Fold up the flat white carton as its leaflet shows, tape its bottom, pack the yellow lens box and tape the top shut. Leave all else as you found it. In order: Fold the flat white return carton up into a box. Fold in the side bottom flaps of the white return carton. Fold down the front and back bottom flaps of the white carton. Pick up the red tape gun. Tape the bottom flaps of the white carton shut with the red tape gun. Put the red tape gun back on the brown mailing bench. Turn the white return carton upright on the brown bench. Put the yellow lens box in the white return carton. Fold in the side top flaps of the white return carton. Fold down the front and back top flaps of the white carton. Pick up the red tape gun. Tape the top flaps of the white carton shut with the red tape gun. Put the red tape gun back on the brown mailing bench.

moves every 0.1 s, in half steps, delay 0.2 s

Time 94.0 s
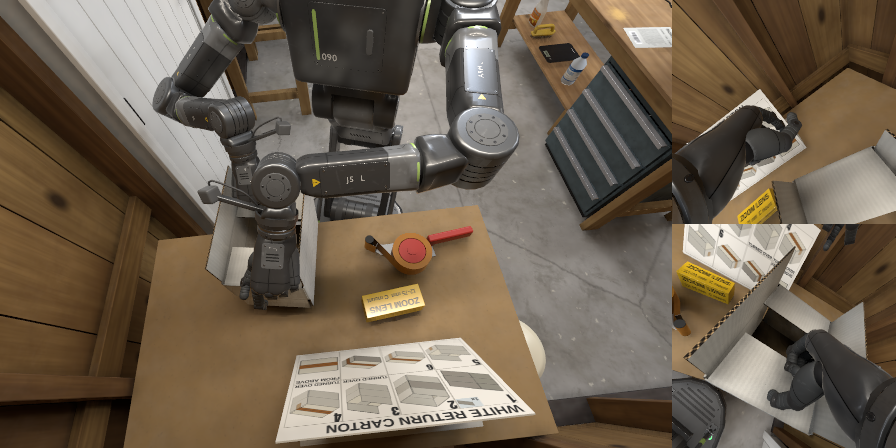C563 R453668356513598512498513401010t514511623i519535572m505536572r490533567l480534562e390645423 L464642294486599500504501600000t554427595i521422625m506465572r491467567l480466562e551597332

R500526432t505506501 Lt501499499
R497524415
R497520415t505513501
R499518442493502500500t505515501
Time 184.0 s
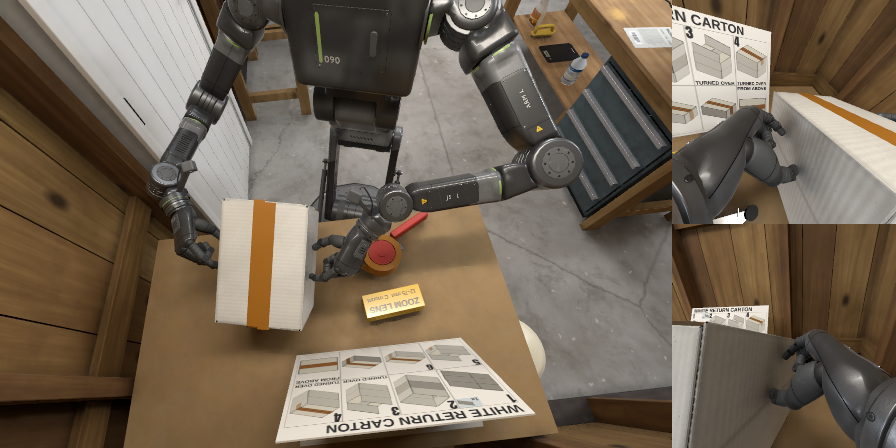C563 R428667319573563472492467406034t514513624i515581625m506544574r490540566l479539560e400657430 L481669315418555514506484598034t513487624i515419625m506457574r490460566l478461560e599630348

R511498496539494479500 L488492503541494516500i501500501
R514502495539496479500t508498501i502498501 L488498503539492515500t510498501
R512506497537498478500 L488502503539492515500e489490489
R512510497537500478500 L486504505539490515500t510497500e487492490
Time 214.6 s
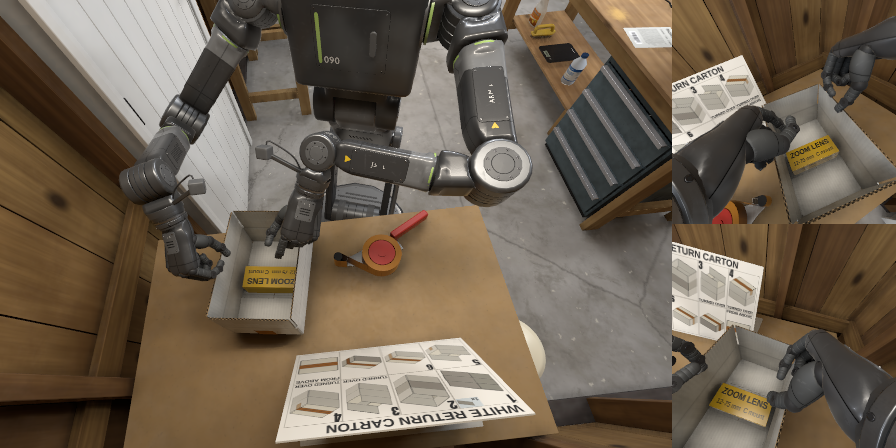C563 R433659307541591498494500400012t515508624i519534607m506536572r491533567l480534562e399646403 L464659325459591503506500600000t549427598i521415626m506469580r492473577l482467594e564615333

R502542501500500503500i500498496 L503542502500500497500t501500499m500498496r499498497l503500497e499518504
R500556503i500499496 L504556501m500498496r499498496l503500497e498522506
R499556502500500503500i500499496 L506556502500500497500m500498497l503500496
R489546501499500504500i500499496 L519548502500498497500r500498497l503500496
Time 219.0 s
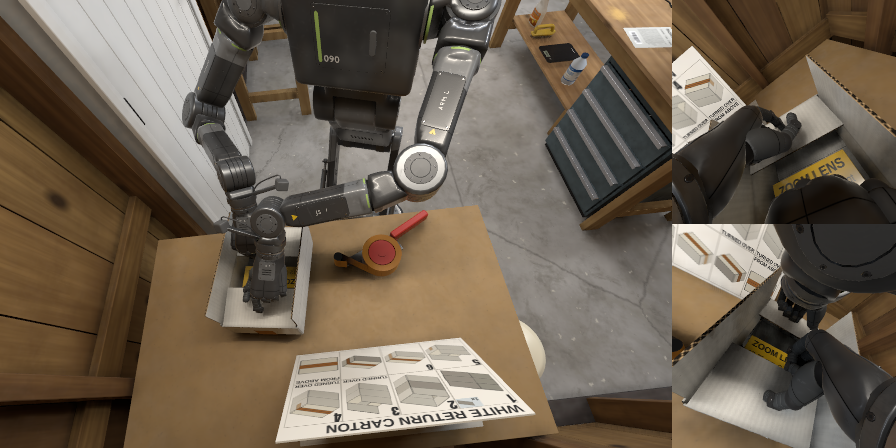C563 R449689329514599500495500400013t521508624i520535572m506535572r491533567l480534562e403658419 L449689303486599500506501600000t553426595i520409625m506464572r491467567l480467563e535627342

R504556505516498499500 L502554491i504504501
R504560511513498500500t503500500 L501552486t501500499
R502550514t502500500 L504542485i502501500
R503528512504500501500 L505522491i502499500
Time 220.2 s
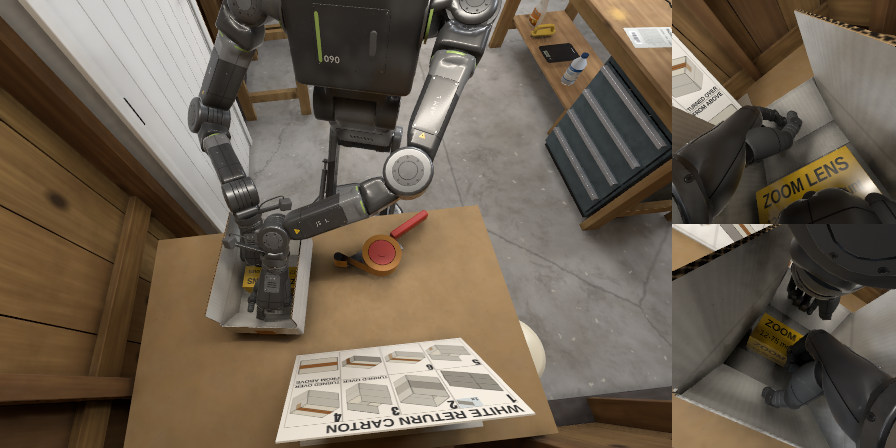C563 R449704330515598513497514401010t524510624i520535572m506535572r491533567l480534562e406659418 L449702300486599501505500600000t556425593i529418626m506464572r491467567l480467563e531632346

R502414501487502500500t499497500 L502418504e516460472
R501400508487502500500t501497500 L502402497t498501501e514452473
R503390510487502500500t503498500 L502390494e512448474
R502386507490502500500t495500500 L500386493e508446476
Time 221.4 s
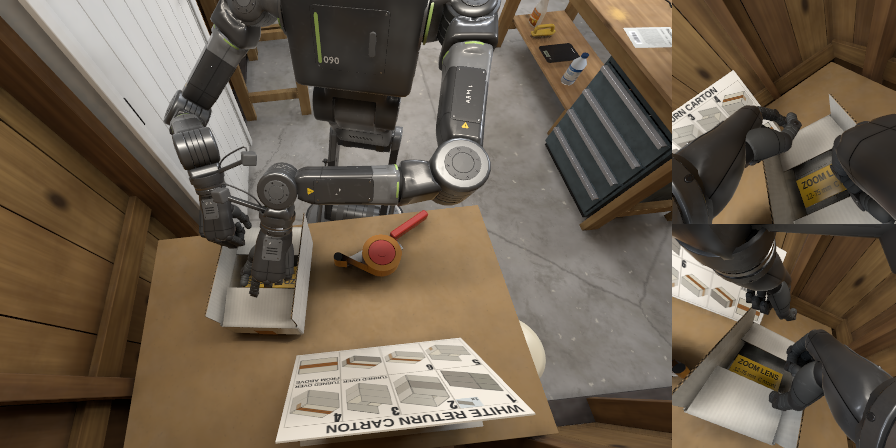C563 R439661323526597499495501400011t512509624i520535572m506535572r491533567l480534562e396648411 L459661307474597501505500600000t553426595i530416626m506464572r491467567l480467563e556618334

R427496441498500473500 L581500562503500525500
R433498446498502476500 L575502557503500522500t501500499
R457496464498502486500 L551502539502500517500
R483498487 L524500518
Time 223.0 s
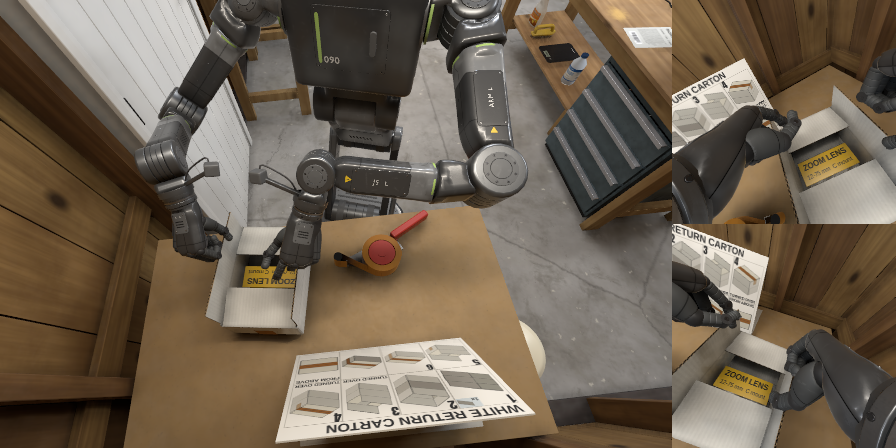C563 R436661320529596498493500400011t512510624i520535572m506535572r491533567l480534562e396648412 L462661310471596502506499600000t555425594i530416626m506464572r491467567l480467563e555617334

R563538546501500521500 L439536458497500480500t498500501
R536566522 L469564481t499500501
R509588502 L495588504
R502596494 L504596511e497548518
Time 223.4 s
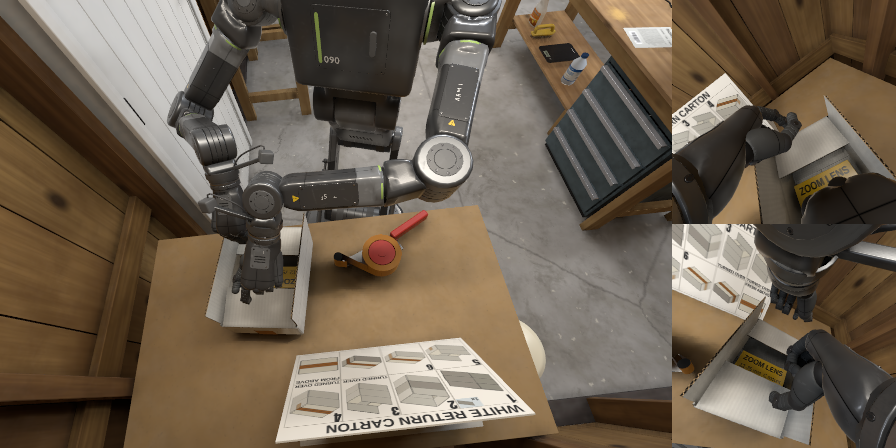C563 R449670330514599499493500400011t512510624i520535572m506535572r491533567l480534562e400653414 L449670301487599502506499600000t553426596i530416626m506464572r491467567l480467562e536617337

R502586494502498501500 L506588512e495540516
R502566497504500501500 L505568509t501500499
R502550497506500499500 L504550508500500500500
R501544498506500499500 L502544507
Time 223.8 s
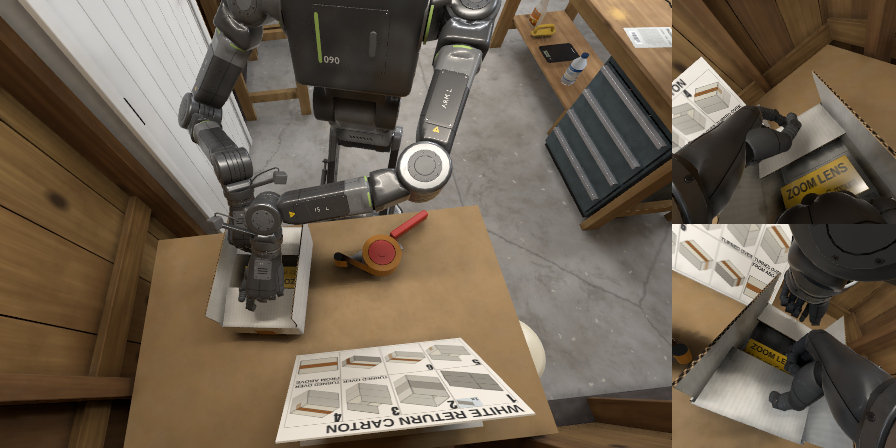C563 R449686329514599500494501400011t512510624i520535572m506535572r491533567l480534562e402657418 L449685302486599501506500600000t553426596i530416626m506464572r491467567l480467562e535625341

R502546501508498499500t505499500 L501544506
R502546501511498499500 L500544503t501500499
R502550504513498500500 L502546497i501501500
R504554511512498501500t504500500 L504548485i502501500
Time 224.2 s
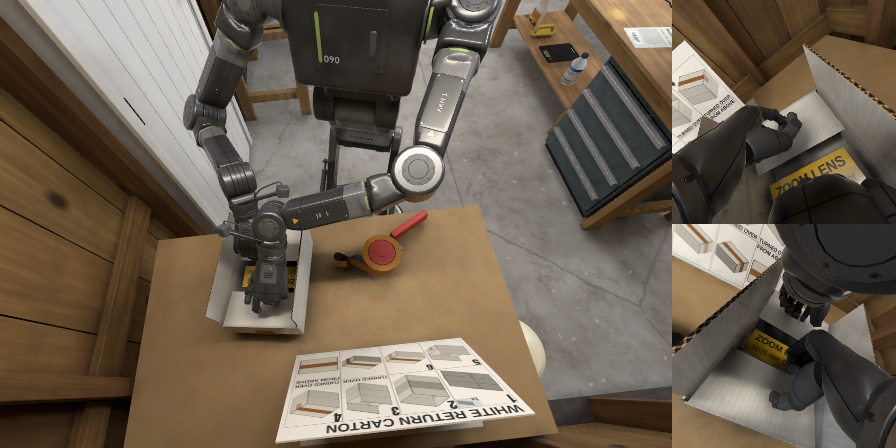C563 R449695329515599506495507400012t513509624i520535572m506535572r491533567l480534562e404658418 L449694303486599501506500600000t554426595i530415626m506464572r491467567l480467562e534629343

R505544514507498500500t504499500 L504540485
R503524510 L503522490
Rt503498500 Lt501499499
Rt503497500
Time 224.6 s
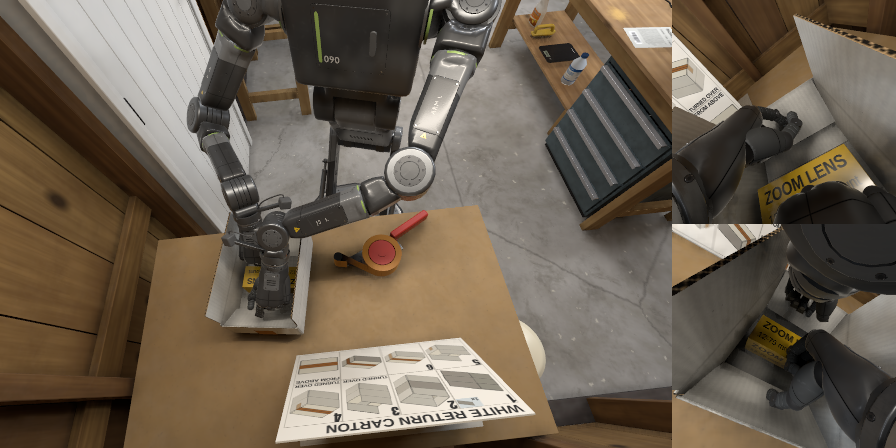C563 R449704331515598513496514401009t518511623i520535572m506535572r491533567l480534562e406659418 L449703301486599501506500600000t555426594i531419626m506464572r491467567l480467562e531633346

R503500502t503497500
Lt501500500
Rt503497500
Lt498501502
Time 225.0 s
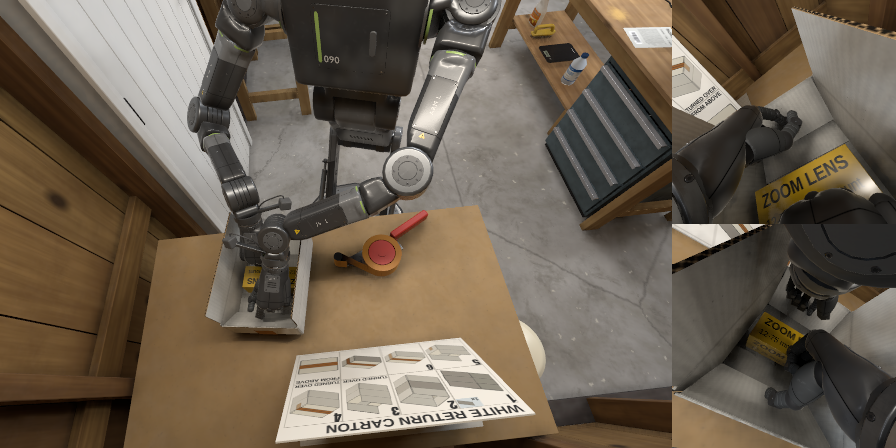C563 R449704331515598513496514401009t520511623i520535572m506535572r491533567l480534562e406659418 L449703301486599501506500600000t556425593i531419626m506464572r491467567l480467562e531633346

Rt503497500
hold
Rt503497500 Lt498500501
hold
hold
Rt503497500
hold
Lt501500500
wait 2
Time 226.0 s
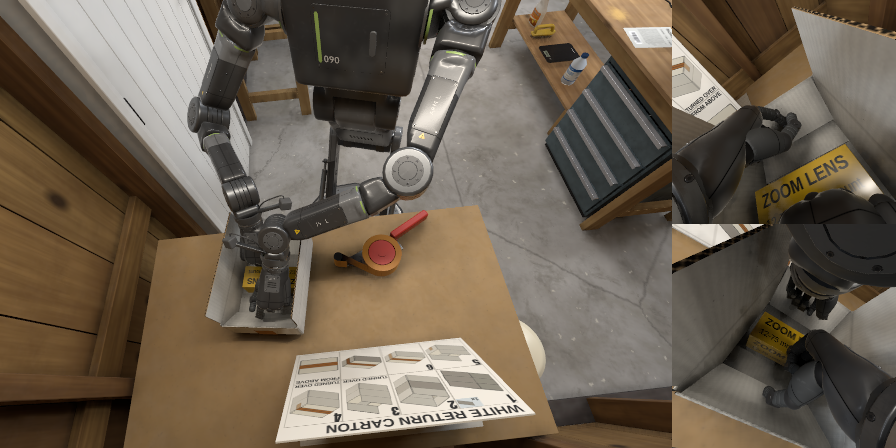C563 R449704331515598513496513401009t524512623i520535572m506535572r491533567l480534562e406660419 L449703301486599501506500600000t554426595i531419626m506464572r491467567l480467563e531633346

Rt501497500 Lt501500499
Rt500497500
hold
hold
Rt499497501 Lt501500499
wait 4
R501472498497502500500 L504470508t501499499
R501442496492502501500e483486492 L503442515e517472478
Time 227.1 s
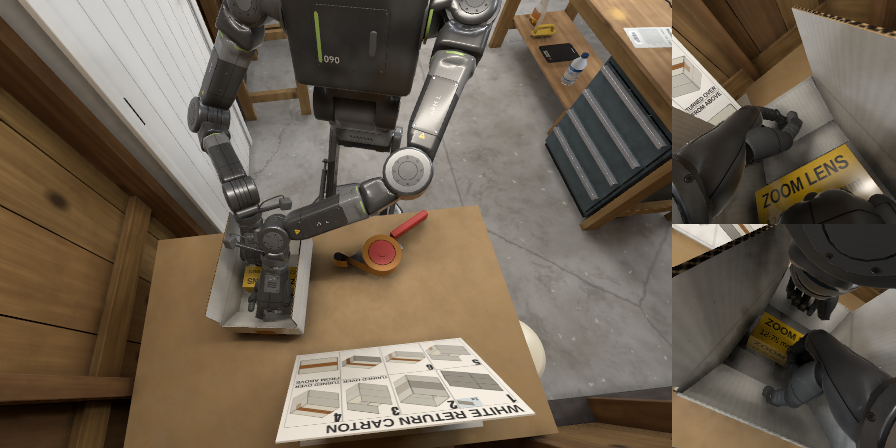C563 R449704331515598513496514401009t524512624i520535572m506535572r491533567l480534562e406660418 L449703301486599501506500600000t555426594i531419626m506464572r491467567l480467562e531633346

R501410498489502501500 L502412507e520456470
R502398507486502502500 L501400498e514450473
R503388510487502500500 L500388493t498501502e514448475
R501386508490500500500t492500499 L499386494e511446479
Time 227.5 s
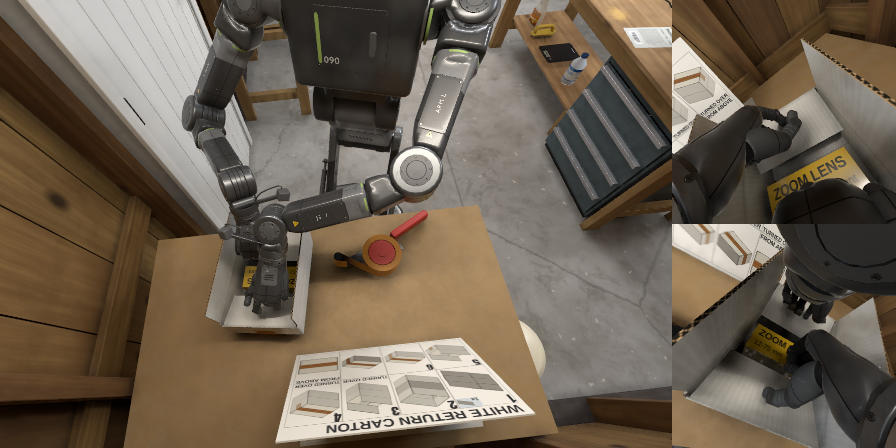C563 R449690330514599506494507400011t523509624i520535572m506535572r491533567l480534562e402657417 L449689302486599501506500600000t556425593i532417626m506464572r491467567l480467562e535626341

R502386504493500500500t490501499 L502388494e507446480
R497390500493500500500t491501499 L507392498502500501500t498501501e512448481
R475420481496500492500t495501500 L531420519500500510500e550472478
R448452460499500482500 L560452541501500518500e591498477
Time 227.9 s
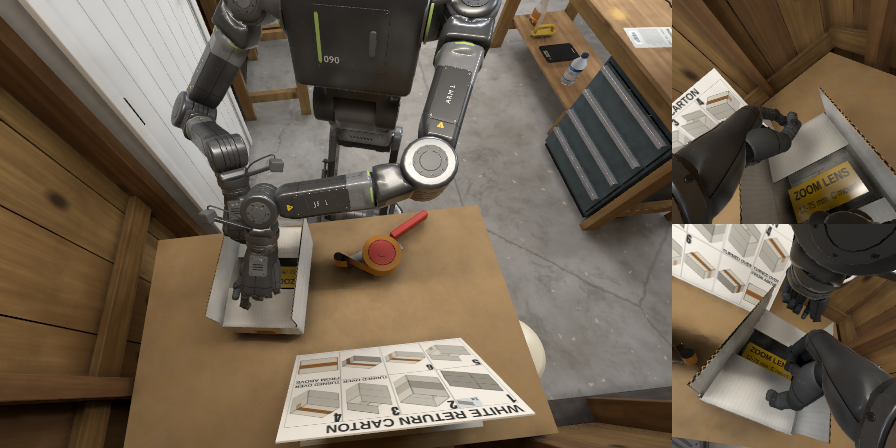C563 R449668331514599499494500400011t515510623i520535572m506535572r491533567l480534562e399651413 L449668300486599501506500600000t554426595i532417626m506464572r491467567l480467562e537616337

R430472444499500474500 L579476555502500524500e615516482
R427476441498500473500 L582480558503500525500
R427482441497500475500 L581488559503500525500
R424490442497502475500 L581496559502500527500t501499499
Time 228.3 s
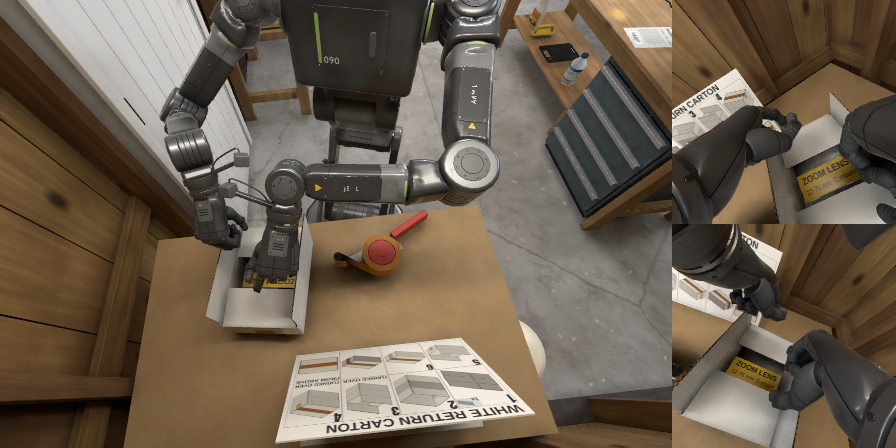C563 R437661321529596499494501400010t513510624i520535572m506535572r491533567l480534562e395647412 L461660309472596501506500600000t553427595i532417626m506464572r491467567l480467562e556617333

R425496443498502476500 L581502559502502527500
R433498446497500478500 L576500556502502524500
R458498466498500486500 L551500539503500515500t501500500e567512518
R484496485 L521500519502500507500t501500500
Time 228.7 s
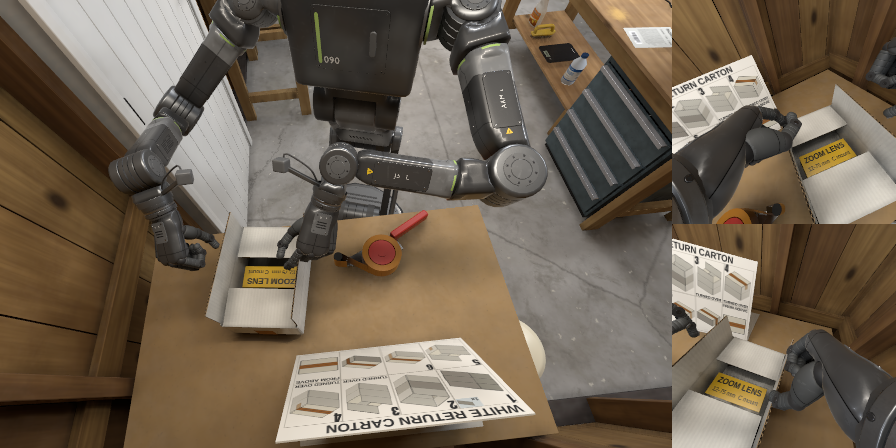C563 R423659310544590498494501400010t513510624i520535572m506535572r491533567l480534562e394644408 L476659320456590502506501600000t554426594i532417626m506464572r491467567l480467562e578623337

hold
hold
R502500504500500500500 Lt501500499
hold
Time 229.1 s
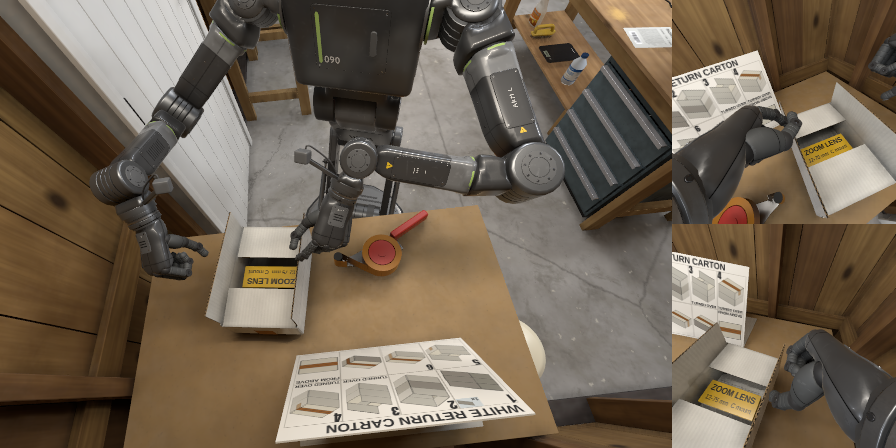C563 R420659308547588497494500400010t513510624i520535572m506535572r491533567l480534562e395644407 L478660322453588503506500600000t555426594i532417626m506464572r491467567l480467562e582623338

hold
R489510501499500484500 L517512501501500508500
R475522503499500469500 L532528502501500516500t501500499
R466532504498500460500 L543538503501500521500
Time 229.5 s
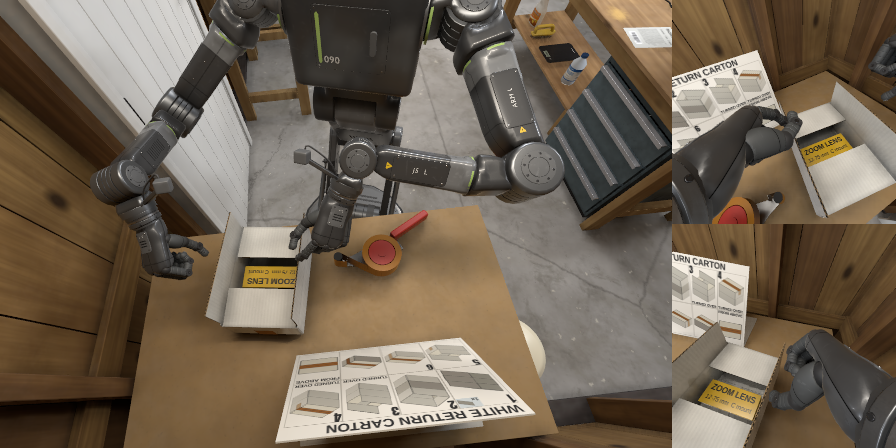C563 R420660308549587497494500400010t513510624i520535572m506535572r491533567l481534562e395644407 L479660322452588503507500600000t556426593i532417626m506464572r491467567l480467562e583624338

R471530505495500461500 L538536504500500520500
R485540503497500465500 L523542503
R499550502498500470500 L503548502501500506500t498500501e506524515
R509556502499500474500 L490552503e490524507
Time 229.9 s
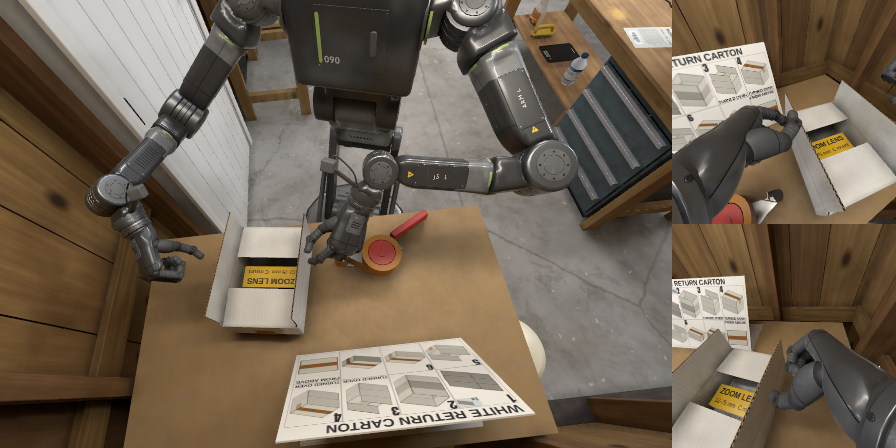C563 R415666309570571496494500400010t513510624i520535572m506535572r491533567l480534562e397648409 L485668322442581504506500600000t557426593i532417626m506464572r491467567l480467562e594630345

R514552501498500476500 L483550502e481526505
R543536500 L458536506t498500501e456530499
R570518498500500497500 L435518506t498500501e430526489
R578508497501500508500 L430510506t499500501e427522487
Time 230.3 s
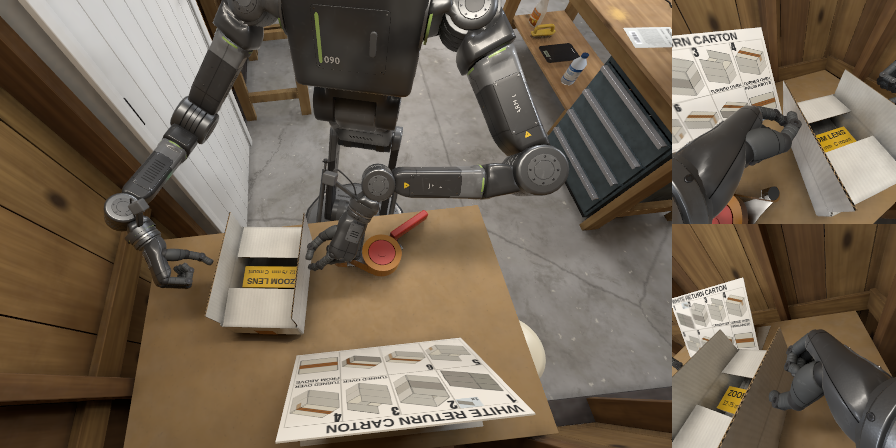C563 R419676308580559495494500400010t513510624i520535572m506535572r491533567l480534562e403653409 L481678322441581504506499600000t554426594i532417626m506464572r491467567l480467562e590635346

R565508497502500514500t503499500 L440512507t499500501e436518491
R561518499501500518500t505500500 L447520507e445518496
R557528498501500518500 L452526506
R550532501500502520500 L460528507
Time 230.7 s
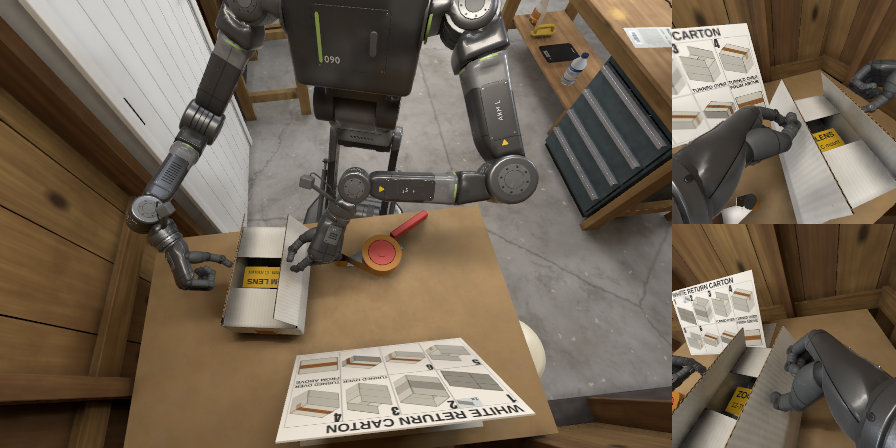C563 R430678307575566496495500400012t510509623i520535572m506535572r491533567l480534562e405656410 L469680323441581503505500600000t553426595i530417626m506464572r491467567l480467562e578639344

R540530500500502520500 L470530507500502500500t501500500
R534528501501502521500 L478530506
R527528501503502520500t506501501 L484528505
R520526500501502518500t505500501 L489526504501502498500
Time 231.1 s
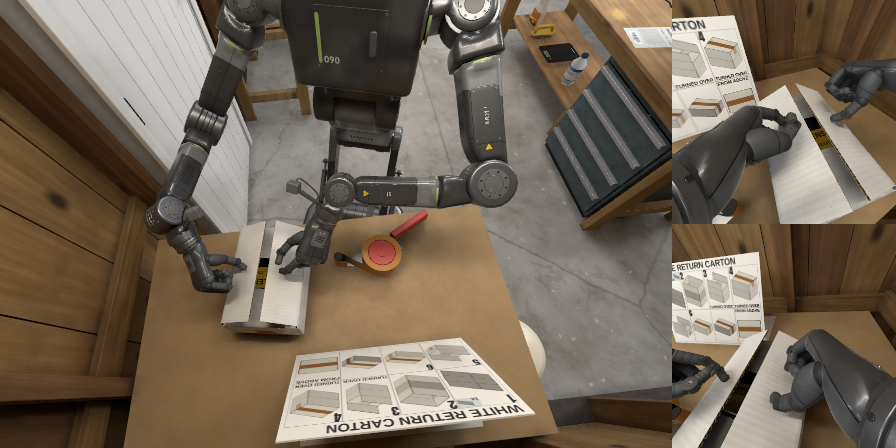C563 R437684307566575497495500400011t512509623i520535572m506535572r491533567l480534562e407657410 L463686323441581503505500600000t553426595i531417626m506464572r491467567l480467562e572642346

R514522501498500516500t505500501 L492524504501502496500t501500499
Rt505500500
R506508502499500504500t504500500 L498508503
Rt504500500 Li500501501
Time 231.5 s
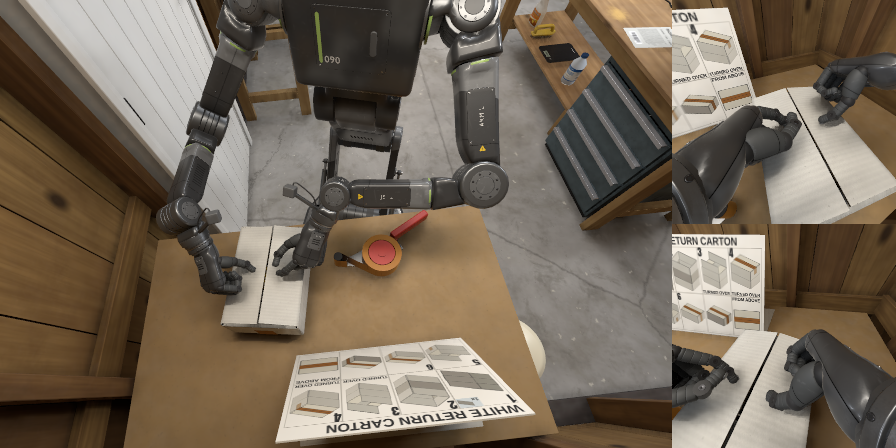C563 R439687307558581497495500400012t519509624i520535572m506535572r491533567l480534562e407658410 L461689324442582503506501600000t554426594i532416626m506464572r491467567l480467562e569644347

Rt503500500 Li501502500
Rt503500500 Lt501500499i502503500
Rt503500500
R493486502500502497500 L512486501i501502500
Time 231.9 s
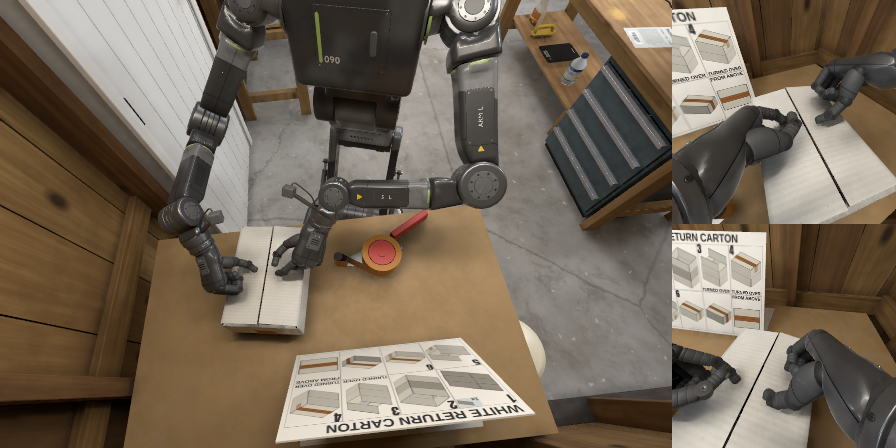C563 R439688307558582497495500400012t523509623i520535572m506535572r491533567l480534562e407658410 L461689324442582503506501600000t555426594i534416626m506464572r491467567l480467562e569644347

R478458503499502494500 L529458502502500501500i501502500e530474488
R459434504499500492500 L546434500t501500500i501503500e548462484
R449424504499500494500t497500500 L554426499502500501500i501503500e555458484
R448424505t496501500 L557424498i502502500e558458487
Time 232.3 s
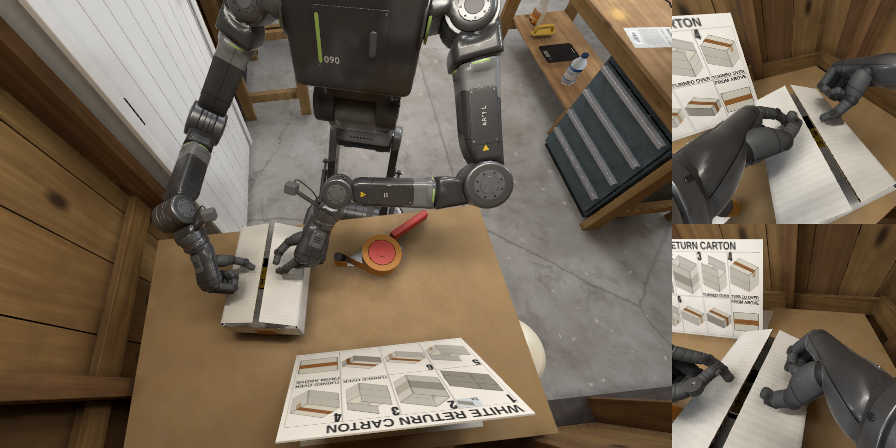C563 R435681307560580497494500400012t526509623i520535572m506535572r491533567l480534562e405656410 L465683324442581503506501600000t556426593i536418626m506464572r491467567l480467562e574640345

R446424504t491501500 L558424497i501501500e559456489
R458440506t490502500 L547440498t498500501e546464493
R478466503t491501500 L526468499
Rt495501500 Lt498500501
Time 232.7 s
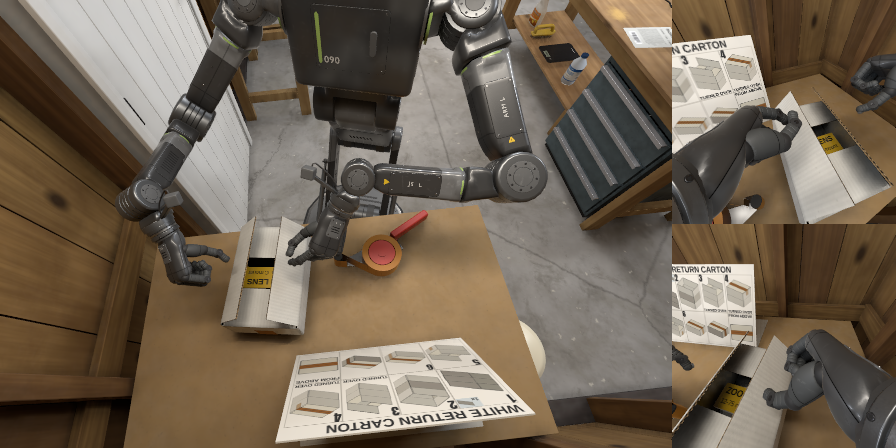C563 R425668308561579496494500400011t518510623i520535572m506535572r491533567l480534562e399650410 L475669323442581503506500600000t556426594i537420626m506464572r491467567l480467562e584633343

Lt498500501
L502498501
Rt501500500i500499501
Rt501498500i500499513m500500504r500500501
Rt501491501i501511539m499504521r500500514l501499506
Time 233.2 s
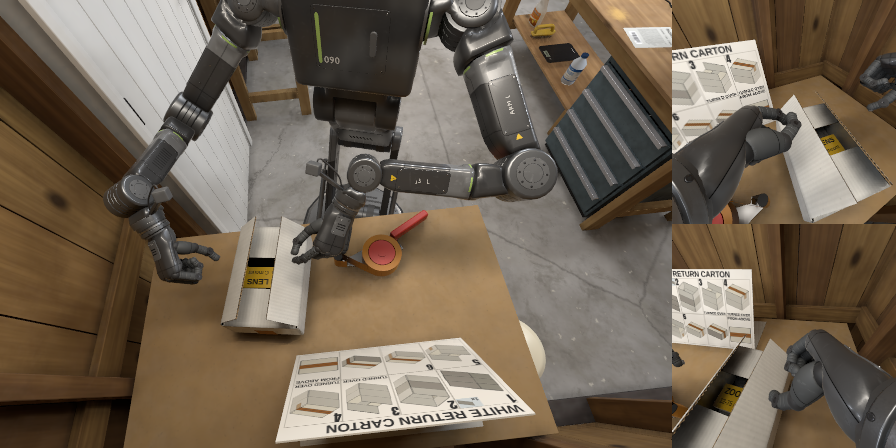C563 R424667308561579497494500400010t513511623i520535572m506535572r491533567l480534562e398649409 L476668323442581503506500600000t553426595i537420626m506464572r491467567l480467562e585632343

Rt501483501i501544553m499528545r498515539l500505527
Rt503481500i501562540m499559548r495552553l495531545 Lt501500500
Rt501487499i500556515m499565531r497571539l490559538
Rt500493498i500534497r499560516l489564515
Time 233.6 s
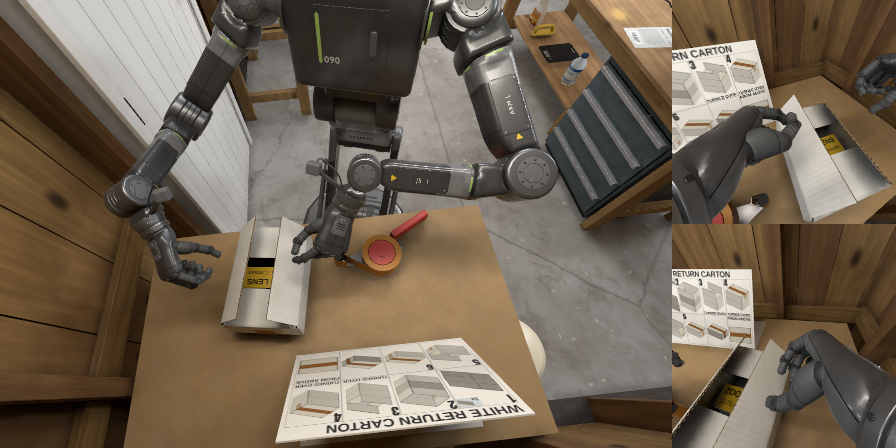C563 R424667308561579497494500400055t515495625i521572627m505559616r489546606l480538589e398649409 L476668323442581503506500600000t553426595i537420626m506464572r491467567l480467562e585632343

Rt499497499m499521499l494543496
Rm500507499r500510498l501514495 Lt501500499
Rr500503499l502506496
hold
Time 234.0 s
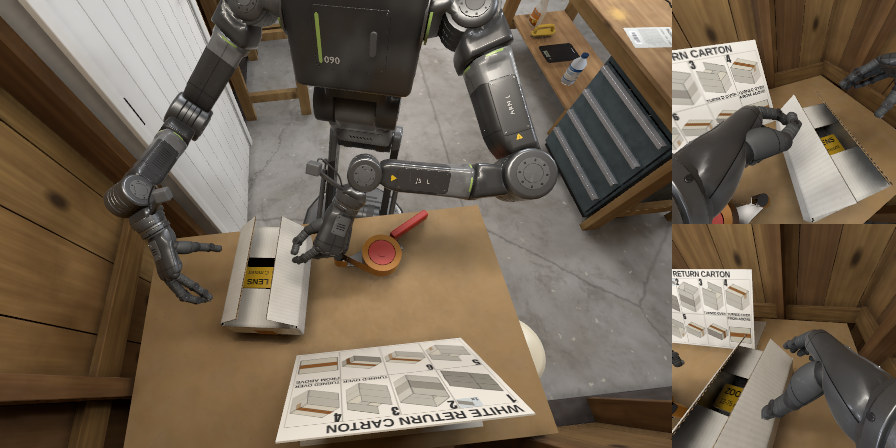C563 R424667308561579496494500400096t515488623i521602625m504605625r488605622l470601604e398649409 L476668323442581503506500600000t554426595i537420626m506464572r491467567l480467562e585632343

Rl500504498
Lt501500500
Lt500499499i501495500m500500502
Lt505491494i501480497m500497519r499500508l501500502
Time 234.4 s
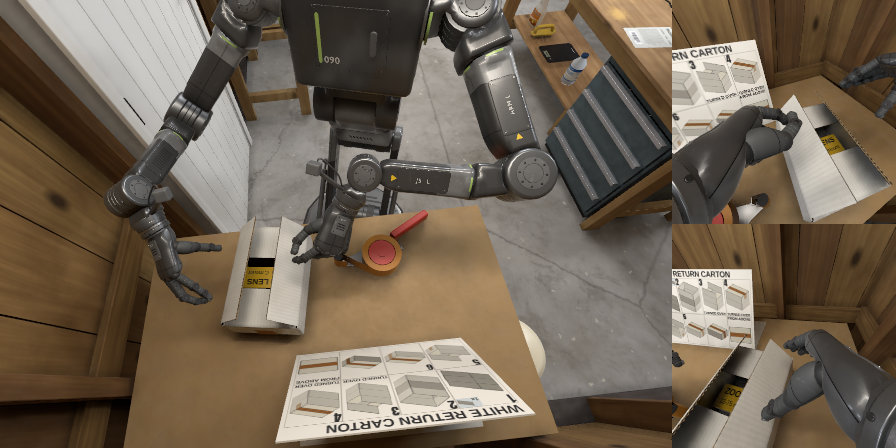C563 R424667308561579496494500400096t515488623i521602625m504606625r488607622l472605602e398649409 L476668323442581503506500600000t555426594i537420626m506464572r491467567l480467562e585632343

Lt505480487i497456487m499460552r497484540l499496519
Lt502474482i494450479m499411546r493431553l489471540
Lt496478484i489461478m499393514r492399529l480429532
Lt493486489i493481486r494404492l481419507
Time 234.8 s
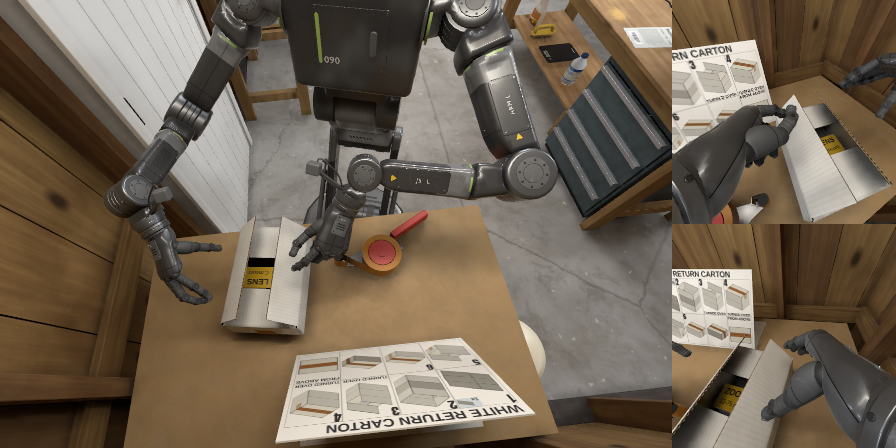C563 R424667308561579496494500400096t515488623i521602625m504606625r488607622l472604602e398649409 L476668323442581503506500600000t562409583i536380616m504431623r489452607l479463583e585632343

Lt495495496i494492493r498447476l489438484
Lt498498498i498494494m500489491l498477487
Lt499500501m500492492r500494494l500492493
Lt500501502m500493493l501496497
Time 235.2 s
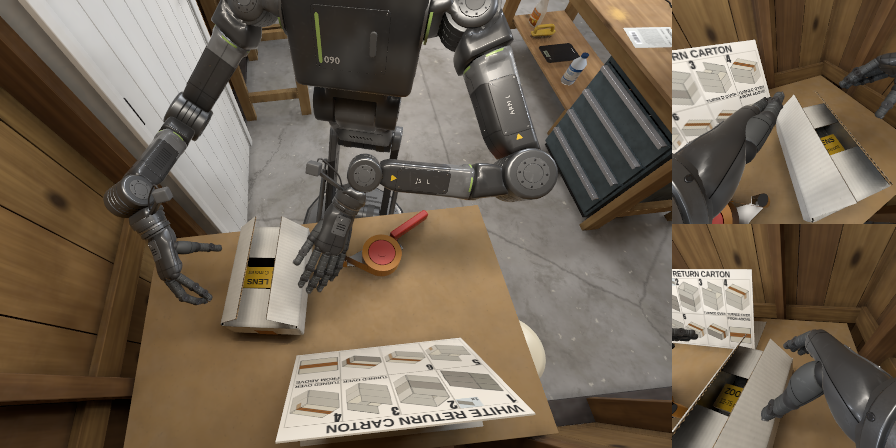C563 R424667308561579496494500400096t515488623i521602625m504606625r488607622l472604602e398649409 L476668323442581503506500600024t556396573i527359600m504353609r482357600l460381589e585632343

Lt500501502l500496496
hold
hold
hold
hold
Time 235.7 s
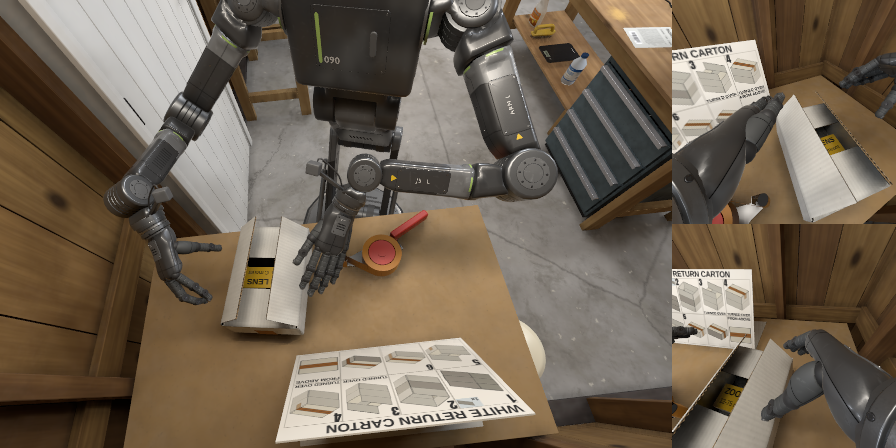C563 R424667308561579496494500400096t515488623i521602625m504606625r488607622l472604602e398649409 L476668323442581503506500600030t556396575i527357597m504347602r482355597l460377585e585632343

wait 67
R544478508501502511500t500510501i500496500m500494500r500494500l500496502 L524484501497506500500
R587460514503506522500t500516501i500491500m500488500r500489500l501492504 L547470498493512500500
R618450517504506531500t500515501i500491500m500487500r500489500l501492504 L564460496490516500500
R619454519504504531500t500513500m500488500r500489500 L566460496490516500500
R617462522504500531500t500506500i500493499m500489500r500488500l500494503 L564460496491516498500e569452518
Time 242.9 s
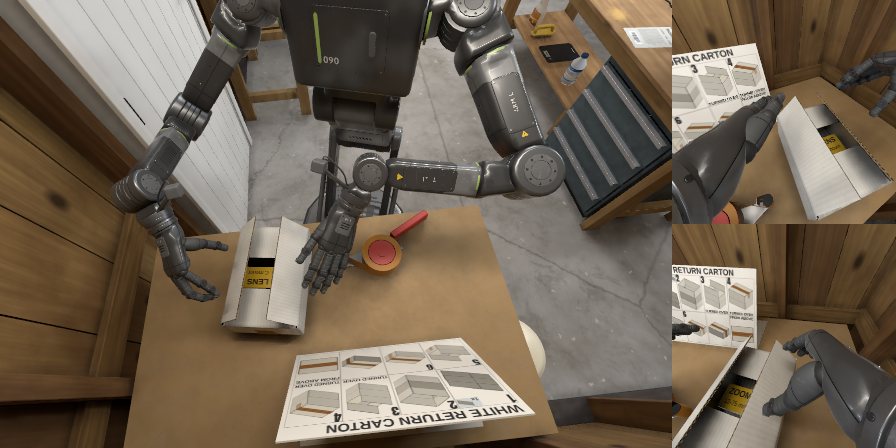C563 R434662309554584496492501400082t515499624i521595627m504598625r488599622l472599605e399649407 L481665322442581504511503599030t556396575i527357597m504347602r482355597l460377585e594628344

R615470525504496528500t500505500i500492499m500495500r500495500l500493503 L559460495491516498500e570448521
R615480531504490528500i500497499m500495500r500496500l500492502 L559460495491516498500
R616488533502484527500t500502500i500501500m500499500r500497500l500496501 L561462496491516498500
R616494539503480525500t500506500i500499500m500498500r500497500l500497500 L561462499490516500500
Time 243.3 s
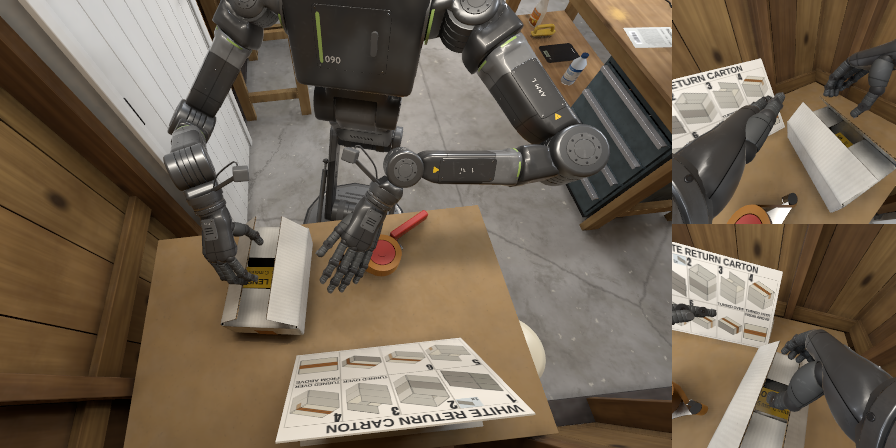C563 R456656313535594499492502400063t515508624i521586625m504587625r488588622l472591609e406648397 L494657321443582505522509597030t556396575i527357597m504347602r482355597l460377585e608619348

R615502541503478525500t500501500 L561460496490516500500
R611512545503474522500t500499500 L560460498493516500500
R607520547501470521500 L559460495491516498500
R603528549501468518500 L558464497491516498500
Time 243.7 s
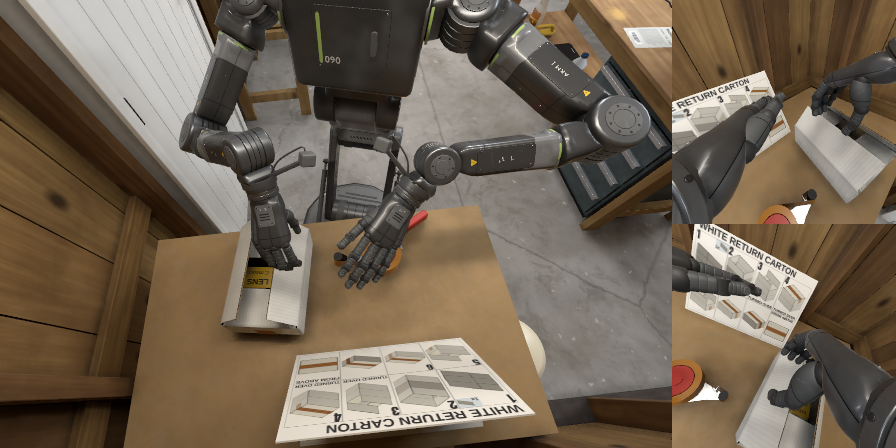C563 R478656321518598504504503400058t515512624i521585625m504585625r488585622l473587609e417648386 L506650320444583505532516593030t556396575i527357597m504347602r482355597l460377585e620610356

R601534552499466517500e550498471 L557466498490518500500
R597542554501466516500e539490472 L554472499491520498500
R593546553499466514500e540496478 L552476497488520499500
R590550554499466512500 L551480496487520497500
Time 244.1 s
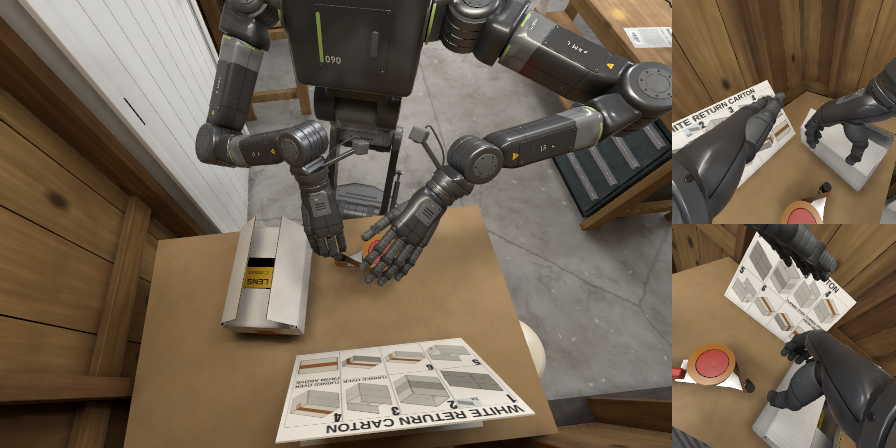C563 R498662330504600507525506403060t515509624i521584625m504585625r488585622l473587609e427647380 L518644319445583507543521588030t556396575i527357597m504347602r482355597l460377585e629602366

R586554556498466509500 L552482497487520497500
R583558556498466506500 L552480497487522497500
R581564555496468505500 L552480497488522499500
R580568554496472502500 L550480498488522499500
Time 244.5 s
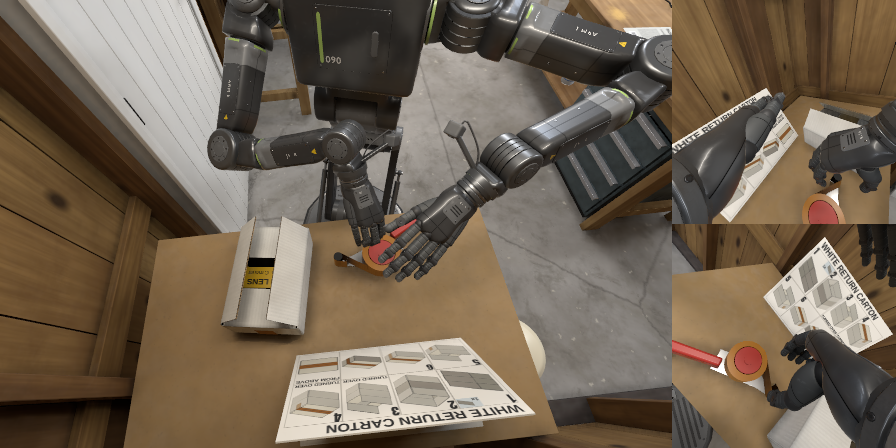C563 R516673340494600506546508412060t515509624i521584625m504585625r488585622l473587609e436650379 L529640318448585507554527579030t556396575i527357597m504347602r482355597l460377585e635599375

R577570554496478499500 L550482498487522497500
R574570552495484496500 L551482499487522497500
R572570548495492494500 L550480498487522497500
R572572540497506488500e550534536 L550480498488522499500
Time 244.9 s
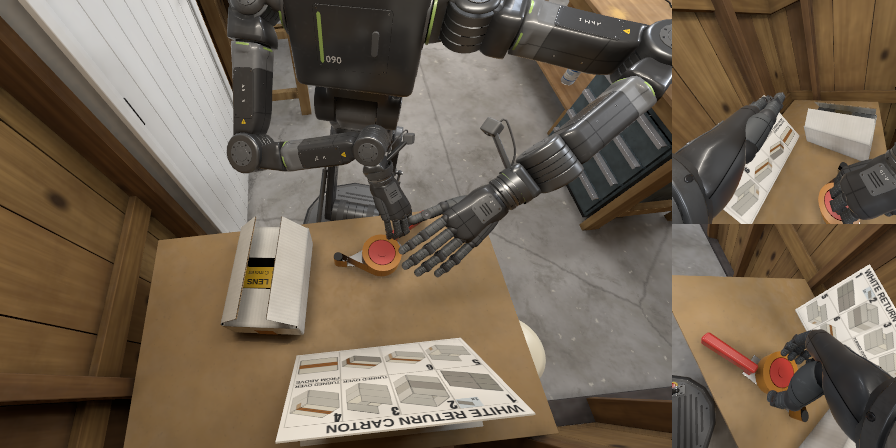C563 R532687351491600502561507421060t515509624i521584625m504585625r488585622l473587609e446656383 L539637317450586507566533568030t556396575i527357597m504347602r482355597l460377585e638598382

R569568535499516484500 L547482498488520499500
R544542521499516489500 L531486499493514500500
R518516509
hold
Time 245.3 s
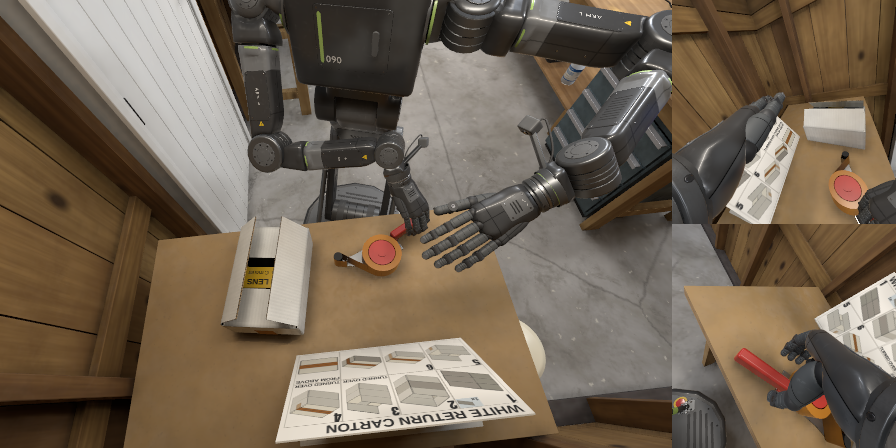C563 R546701358499600501558501419060t515509624i521584625m504585625r488585622l473587609e455662390 L550633316451587507574538555030t556396575i527357597m504347602r482355597l460377585e639597385

hold
hold
hold
hold
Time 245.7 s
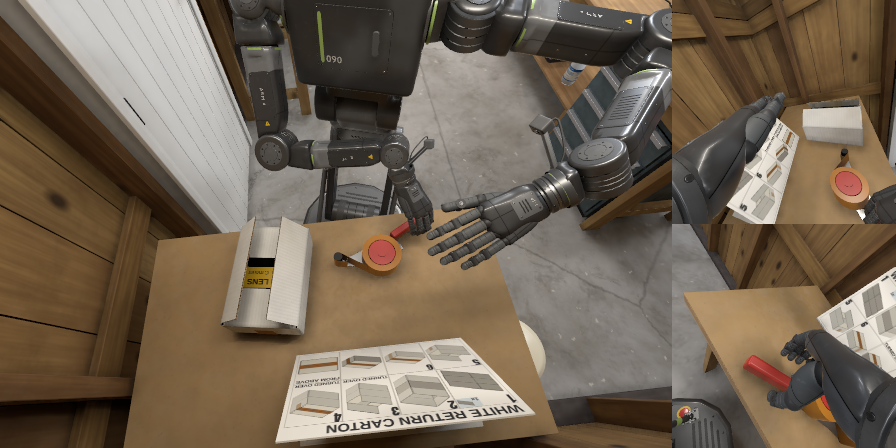C563 R547701358500600500557500418060t515509624i521584625m504585625r488585622l473587609e455662390 L550633316451587507575538554030t556396575i527357597m504347602r482355597l460377585e639597385

R496498499 L496498499
hold
hold
hold
